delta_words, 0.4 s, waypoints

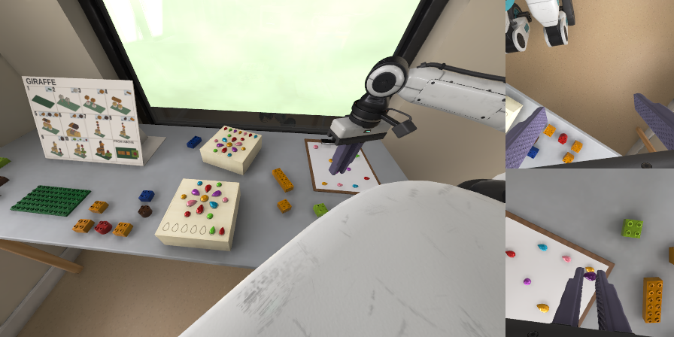R 258 369 356, 0 100 1, -98 0 -21, 18. L -396 170 -38, 0 100 0, -80 0 -61, 128. Base. Head -37 46. Camera 468, 0 72 70, 100 0 0

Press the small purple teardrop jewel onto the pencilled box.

R left 135 up 22 near 62 tipnear 1 ccw 25 close 18 L right 0 B500500500 E500500
